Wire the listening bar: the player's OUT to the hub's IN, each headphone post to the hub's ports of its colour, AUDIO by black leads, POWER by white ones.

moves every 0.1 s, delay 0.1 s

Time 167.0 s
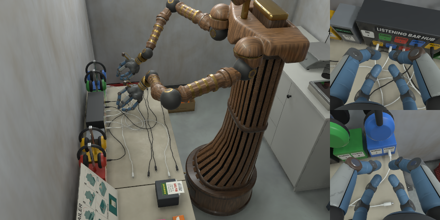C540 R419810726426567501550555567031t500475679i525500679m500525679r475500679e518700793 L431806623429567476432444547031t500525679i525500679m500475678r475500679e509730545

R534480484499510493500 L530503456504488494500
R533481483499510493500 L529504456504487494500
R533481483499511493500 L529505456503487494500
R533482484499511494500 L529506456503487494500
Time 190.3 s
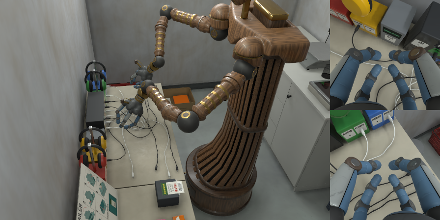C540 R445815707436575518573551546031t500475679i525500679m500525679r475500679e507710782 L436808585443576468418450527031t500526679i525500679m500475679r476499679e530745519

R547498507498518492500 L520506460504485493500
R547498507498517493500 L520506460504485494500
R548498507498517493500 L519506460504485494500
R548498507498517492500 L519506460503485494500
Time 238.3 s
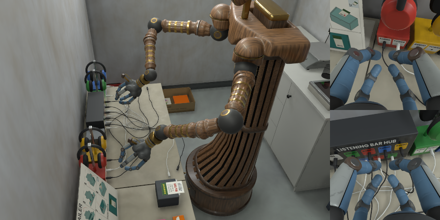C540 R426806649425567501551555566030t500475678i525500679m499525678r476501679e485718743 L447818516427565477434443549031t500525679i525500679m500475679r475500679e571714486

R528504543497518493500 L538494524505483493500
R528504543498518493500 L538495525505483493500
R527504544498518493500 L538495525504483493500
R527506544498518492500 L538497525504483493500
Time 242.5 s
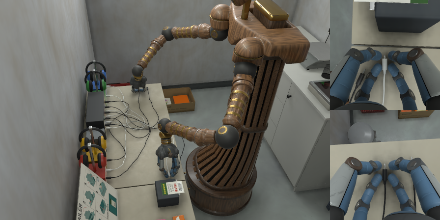C540 R450844731496587550576535445024t500478679i523500679m501522678r478499678e509749777 L506844519509587451442465427024t500522679i523500679m501479678r479501678e572741489

R501504500t500504500i495500500m499497501r503501501 L501504500i495500500m498497502r498499502
R501503500t500501500i497500499m498500500r500501500 L501504500t500497498i496500498m498501500r501498500
R501503501t500501499i496500498m498500499r500502499 L501504500m497500500
R500503501 Lr500497500
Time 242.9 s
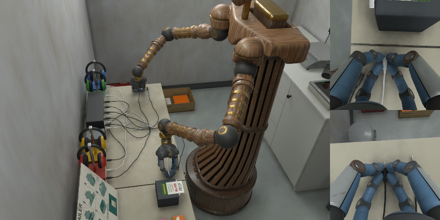C540 R450845730496587550576535445014t500483679i517500679m503516678r483497678e509750777 L506845519509587451442465427013t500516679i517500679m503483677r484503677e571742489

R500501501m497501500 L501501499
R501496501i500500499 L501496499
R501490501500499500500 L500491500
R501486500500495500500 L497484503500506500500
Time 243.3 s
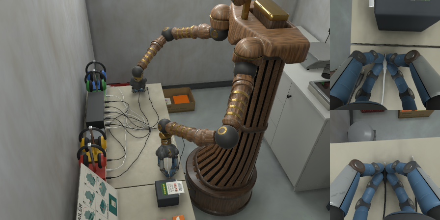C540 R450845731496587550576535445015t500483678i515500677m502517677r482498677e509750777 L506845519509587451441465427013t500516677i516500677m503483677r484503677e571742489

R501485498500490500500 L493479505500513500500r501498499
R497488496500487500500 L486482507500516500500
R493491494500487500500 L479487509500516500500
R490495492500487500500 L475491510500516500500
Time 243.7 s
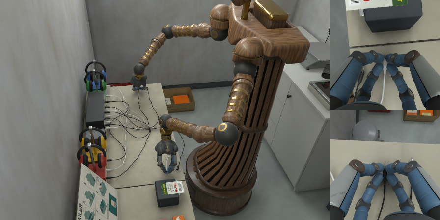C540 R449839730489586549582535456016t500483678i515500677m501518677r482499677e509745779 L502838521501587451431465437014t500515677i516500677m501482678r482501678e570735488

R489496491500487500500 L474493509500516500500
R489497491500487500500 L475495510500516501500
R490497491500488500500m499499500 L476495511500516501500
R491498491499488501500e495491497 L477495511500516501500
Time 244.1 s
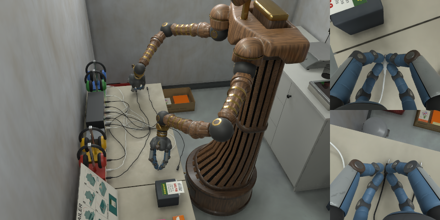C540 R444837726480586546590535473015t500483678i515500677m500518677r482500677e507741778 L490835525489587452418465455014t500515677i516500677m501482678r482501678e563731490

R491498491499487501500t500502501i500500502m500499502r501500502 L476496512500516501500
R491499490500487500500m500498502 L476497513500516500500
R491499489500487500500r502500502 L476497514500516500500
R492500489500487500500t500502499i497500499m500496498r503500498 L477498514501516501500
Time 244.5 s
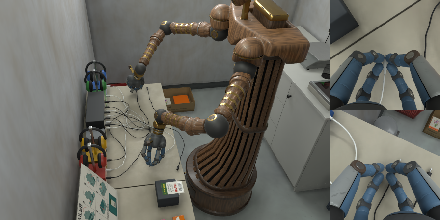C540 R439837721472586542593535490013t500484678i516500678m500517679r482500679e505738777 L479834531478587455409465477014t500515677i516500677m501482678r482501678e558727493

R493500489499487500500t500500501i500500501m500499500r501500500 L478499515501516501500
R493500488499487500500t500499500 L479500516500516501500
R494500488500487501500i501500501 L480500517500516501500
R494500488500487501500 L480501518500516501500
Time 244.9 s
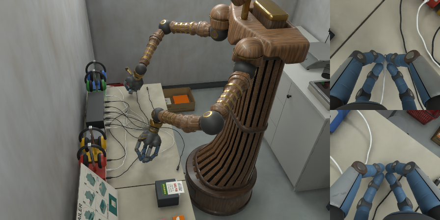C540 R435837716465587536594535506010t500485679i515500679m500515678r484500678e504735776 L470833537469587461406465496014t500515677i516500677m501482678r482501678e553724495

R494500487499488500500 L480502518500516500500m499501499
R495501487499488500500 L481503519501516500500
R496502487500487500500 L482503520501516501500
R496501487500487500500 L483504520500515501500
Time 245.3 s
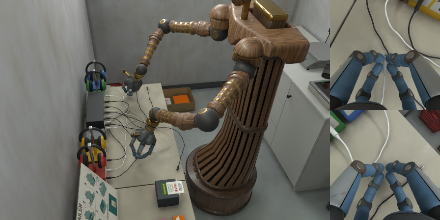C540 R431838710458587528590535526012t500484678i516500679m500515679r484500679e503734776 L459835546460587471409465522014t500515677i516500677m501482677r482501678e548723498

R495501487499487500500 L483504520500516501500
R494502488499487500500 L482505520501516500500
R493503490500487500500 L482505519501516500500
R490503493500487500500 L482505518500516501500
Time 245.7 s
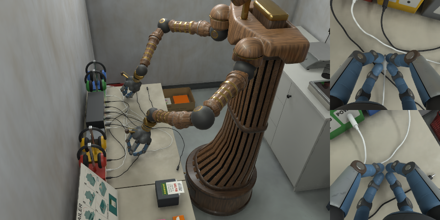C540 R429839704454587520584535542012t500484678i516500679m500515679r484500679e502732775 L452837554454587480416465541014t500515677i516500677m501482677r482501677e543722501

R488502496499487501500 L480506515500516501500
R488502500499487501500 L478506508501516500500
R488502504499488500500 L478505502501515500500
R491503504499493500500 L485504499500509501500
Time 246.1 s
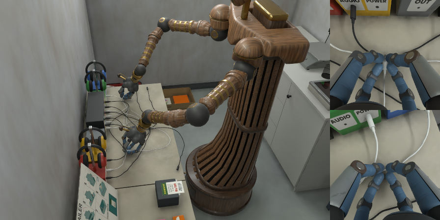C540 R423841701451587509573535559012t500484678i516500679m500515679r484500679e502730775 L441840562451587493430465562014t500515677i516500677m501482677r482501677e538721505

R496504501 L493504499
R499503500 L498502500
hold
hold
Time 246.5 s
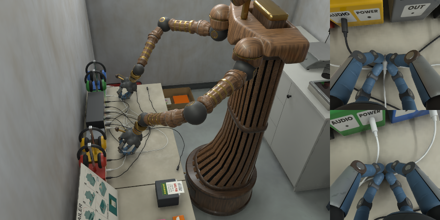C540 R420842702451587506569535563012t500484678i516500679m500515679r484500679e503730776 L436842562450586497435464567014t500515677i516500677m501482677r482501677e536721507

hold
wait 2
L501500499
hold
Lm499502499r502499499
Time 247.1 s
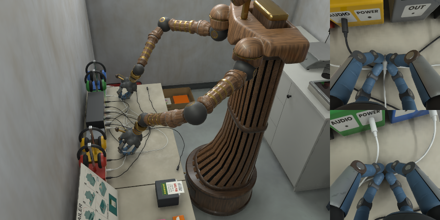C540 R420843702450587506569535563012t500484678i516500679m500515679r484500679e503730776 L436842562450586497435464567014t500515677i516500677m501482677r482501677e536721507

hold
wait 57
R504493503500507500500t500497501i504500500m500504500r497500500
R507488507500515500500t500491501i509500500m500510500r491500500 Lt500503501i503500501m499499500r499499500
R508487509500518500500t500492500 Lt500508501i508500501m499495501r494499501
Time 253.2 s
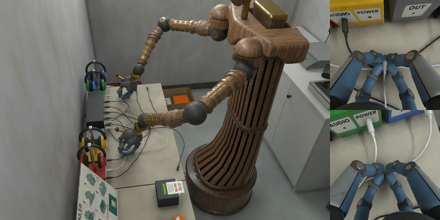C540 R420842703451587508571535560013t500483679i516500679m500516679r484500679e503730776 L436842562450586497435464567014t500515677i516500677m501482677r482501677e536721507

R509490510501517500500 L501499500t500510501i510500501m499492501r492499501
R510492511501517500500i503500500m500503500 L501498500500500501500t500508501i508500501m499493501r493499501
R511494512500518500500t500499500 L502496500500500503500
R511494513500518500500 L511495500500500508500
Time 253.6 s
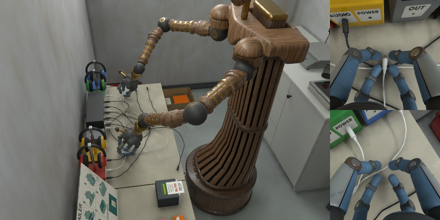C540 R425837709455587522586535537030t500475679i524500679m500525679r475500679e503731776 L436842562449586497435464567032t500526679i525500678m500474678r474500679e536721507

R511495513501517500500 L520496501499500512500
R511496512501517500500 L519499501499500515500
R511496512501518500500 L513501501499500514500
R511497513501518500500 L506501500500500509500
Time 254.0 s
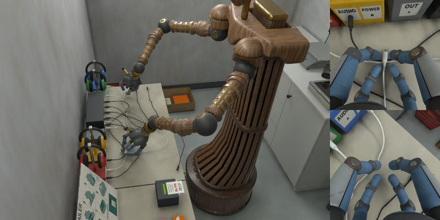C540 R430835714462587533593535513030t500475679i525500679m500525679r475500679e503733776 L442841562435576497443453567034t500527679i526500679m500473679r473500679e547731499

R510499514501517500500 L502500501500500504500
R510499514500517500500
R511499514500517500500
R512499513500518500500e499506496
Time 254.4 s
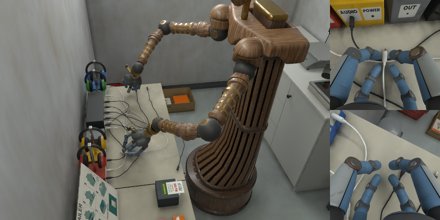C540 R434834721472587542593536488030t500475679i525500679m500525679r475500679e504736775 L443841562431572497446450568034t500527679i526500679m500473679r473500679e553738497

R512500513500518499500
R511501513501517500500
R511503513501517500500
R510505513500517500500
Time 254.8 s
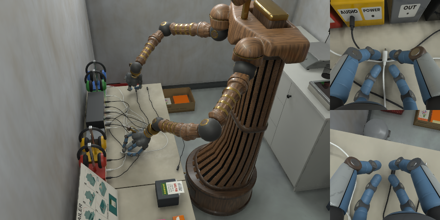C540 R440835726484586548586536464030t500475679i525500679m500525679r475500679e505739776 L443841562431572497446450568034t500527679i526500679m500473679r473500679e553738497

R510507512500515500500
R509509510500509500500
R507511508
R504514505
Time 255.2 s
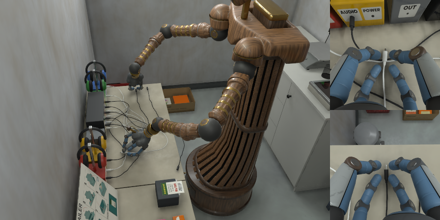C540 R444839731493587549578535449030t500475679i525500679m500525679r475500679e507744776 L443841562431572497446450568034t500527679i526500679m500473679r473500679e553738497

R502514502
R502509500
hold
hold
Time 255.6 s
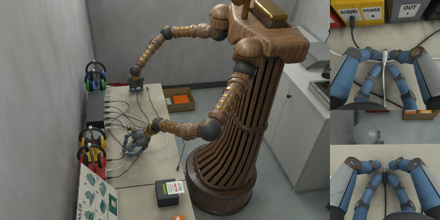C540 R444843732493587550578535449030t500475679i525500679m500524678r476499679e508747776 L443841562431572497446450568034t500527679i526500679m500473679r473500679e553738497

hold
R500502500t500505500i495500500m500496500r504501500
R500503500
R500504500t500505500i494500500r504501501
R500504500t500505500i494500500m499497501r503501501
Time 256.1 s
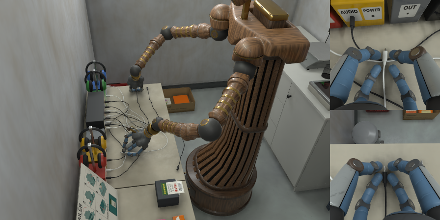C540 R444844732493587549578535449022t500478679i522500679m501520678r480499678e508747776 L443841562431572497446450568034t500527679i526500679m500473679r473500679e553738497

R501504500t500501500i499500499m498502501r498502501
Rt500502498i496500497m497499499r500502499
R501503501
R501501500t500501499m497500500
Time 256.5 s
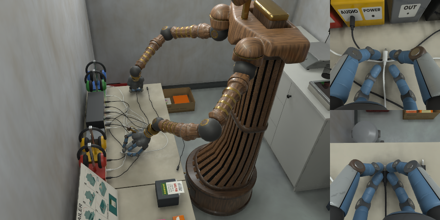C540 R444845731493587549578535449015t500482678i517500677m503517676r484497676e508748775 L443841562431572497446450568034t500527679i526500679m500473679r473500679e553738498

R501496500
R500490500500499500500
R500485499500493500500
R499483496500486500500
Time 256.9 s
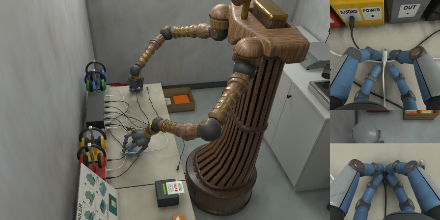C540 R444843731493587549579535449016t500483677i515500677m501518677r482498677e507747776 L443841562431572497446450568034t500527679i526500679m500473679r473500679e553738498

R494487492500483500500e495483501
R489491489500483500500
R487495486500483500500
R487496485500482500500
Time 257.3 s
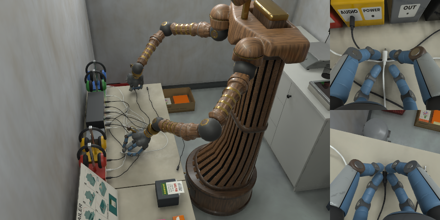C540 R441838728482587547588535469016t500483677i515500677m501518677r482498677e506740777 L443841562430572497446450568034t500527679i526500679m500473679r473500679e553738497

R488497485500482500500
R490498485500483500500
R491499484500483500500t500502501i500500502m500499502r501500502
R491500483499483500500
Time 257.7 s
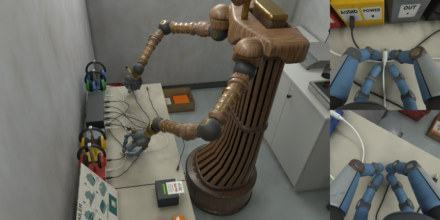C540 R434837721471586541594535494015t500483677i515500677m500517677r483500677e504736776 L443841562431572497446450568034t500527679i526500679m500473679r473500679e553738497

R492500482499483501500m500498502r502500502
R493500482499483501500t500502499i497500498m500497498r503500498
R495501482499483500500t500500501i500500501m500499500r501500500
R495502482500482500500i501500501
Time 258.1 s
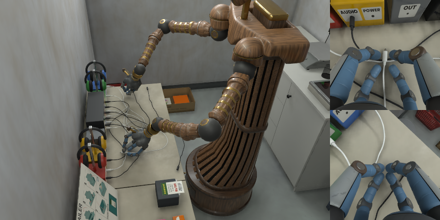C540 R430838713461587531592535518011t500485678i515500678m500516679r484500679e503734775 L443841562431572497446450568034t500527679i526500679m500473679r473500679e553738497

R495503482500482500500t500499501i501500501
R495503482499483500500
R492503485499483500500
R488504489499483501500
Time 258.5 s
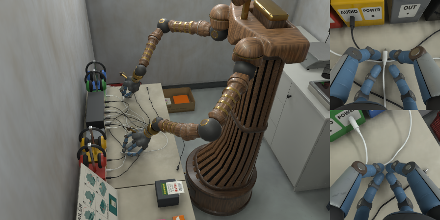C540 R426839703454587518583534544012t500484679i515500679m500516679r484500679e502732774 L443841562431572497446450568034t500527679i526500679m500473679r473500679e553738497

R485503496499483501500
R484503503500484500500
R488504504500490500500
R494505502
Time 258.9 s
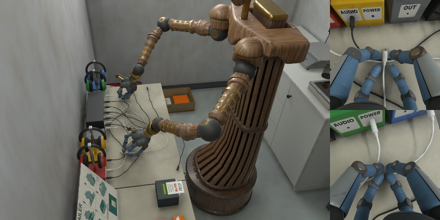C540 R419841702451587507570534563012t500484679i515500679m500516679r484500679e502729775 L443841562431572497446450568034t500527679i526500679m500473679r473500679e553738497

hold
R500500501499500500500
hold
hold
